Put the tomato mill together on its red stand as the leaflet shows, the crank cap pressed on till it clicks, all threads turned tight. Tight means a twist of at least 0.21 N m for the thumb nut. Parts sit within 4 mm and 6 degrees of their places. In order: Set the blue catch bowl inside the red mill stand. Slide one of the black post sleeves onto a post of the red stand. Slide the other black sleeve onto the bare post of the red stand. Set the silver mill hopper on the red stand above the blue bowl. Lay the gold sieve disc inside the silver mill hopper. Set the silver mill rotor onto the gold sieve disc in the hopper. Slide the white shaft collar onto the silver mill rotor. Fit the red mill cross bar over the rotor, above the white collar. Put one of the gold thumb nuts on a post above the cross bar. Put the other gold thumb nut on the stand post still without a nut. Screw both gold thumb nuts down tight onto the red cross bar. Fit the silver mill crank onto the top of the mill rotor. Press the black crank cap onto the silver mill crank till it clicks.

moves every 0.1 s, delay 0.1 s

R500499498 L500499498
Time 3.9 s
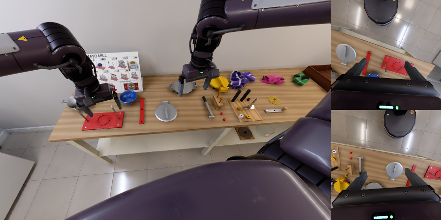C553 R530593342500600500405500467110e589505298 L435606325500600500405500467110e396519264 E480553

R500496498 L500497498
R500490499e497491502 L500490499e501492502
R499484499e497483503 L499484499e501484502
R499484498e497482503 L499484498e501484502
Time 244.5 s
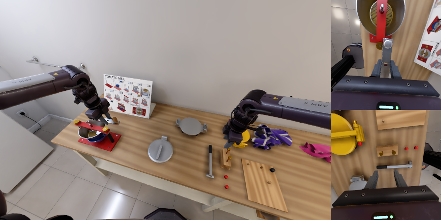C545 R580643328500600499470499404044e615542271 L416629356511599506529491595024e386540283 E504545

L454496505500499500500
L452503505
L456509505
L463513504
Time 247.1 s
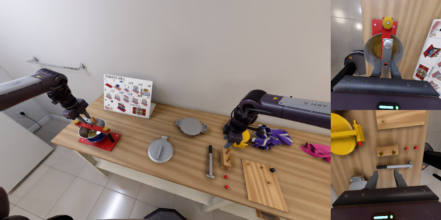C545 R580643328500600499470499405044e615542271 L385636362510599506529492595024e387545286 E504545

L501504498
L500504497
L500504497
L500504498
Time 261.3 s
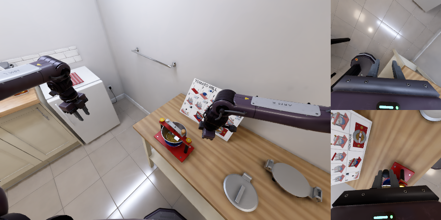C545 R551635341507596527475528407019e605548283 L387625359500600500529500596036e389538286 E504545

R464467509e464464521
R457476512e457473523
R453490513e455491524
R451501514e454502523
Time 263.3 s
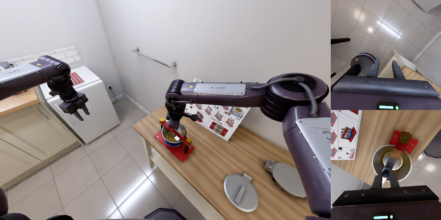C545 R514636352506596526475527407019e571544300 L387625359500600500529500596036e389538286 E504545

R501500501
R501500500497500501500
R501501499494500502500
R501502498490500503500
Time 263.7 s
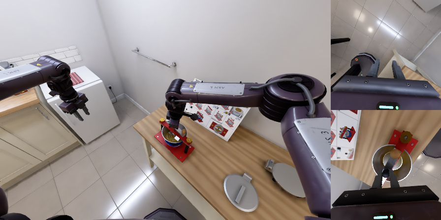C545 R514636353505597522474522406019e570544300 L387625359500600500529500596036e390538286 E504545

R502503498487500503500e487500502
R502503499487500503500
R501502499488500503500e480502503
R501502498492500502500
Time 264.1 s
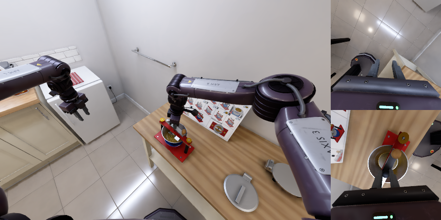C545 R514638353500600502474502404019e565545301 L387625359500600500529500596036e389538286 E504545

hold
hold
hold
hold
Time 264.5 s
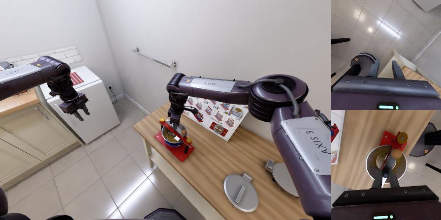C545 R514638353499600500474500403019e564545301 L387625359500600500529500596036e389538286 E504545

hold
R501503499
R501506498
R501507498
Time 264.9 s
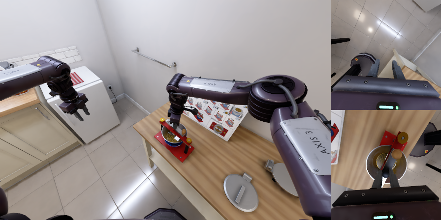C545 R514639353499600500474500403019e564545301 L387625359500600500529500596036e389538286 E504545

R502509498
R502512498
R502513499
hold
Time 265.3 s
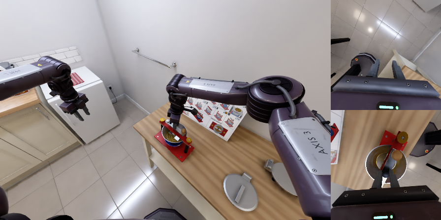C545 R514639354499600501474500403019e563546303 L387625360500600500529500596036e390539288 E504545

R502513498499500500500
hold
hold
hold
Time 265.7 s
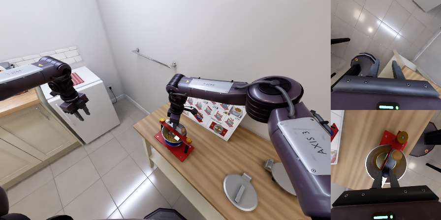C545 R514639354499600500474500404019e563546303 L387625360500600500529500596036e390539288 E504545

R502506498
R501501498
R501498498
R501497497
R501497497
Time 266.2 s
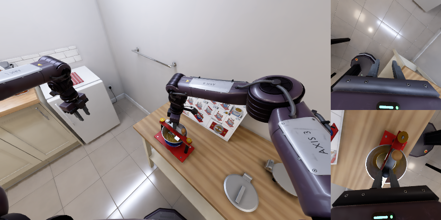C545 R514639352499600499474499403019e564546301 L387625359500600500529500596036e390538286 E504545

hold
hold
hold
hold
